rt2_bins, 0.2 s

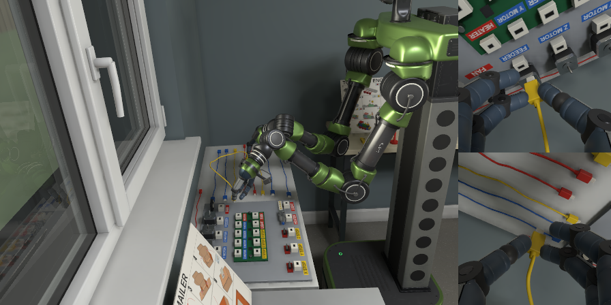R 586 -10 153, 50 -10 -86, -38 87 -32, 12, tips 0 -12 146, 12 23 147, -12 11 144. L 638 268 147, 46 3 -89, 46 85 26, 12, tips 0 12 145, 12 -23 147, -12 -11 145. Base. Camera 570 1417 877, 6 -90 -44, -100 -3 -8

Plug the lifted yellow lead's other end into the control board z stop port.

0 128 128 128 128 128 128 255 128 128 128 128 128 128 128 128 128 128 128 128 128 128 128 255 128 128 128 128 128 128 128 128 128 92 149 128
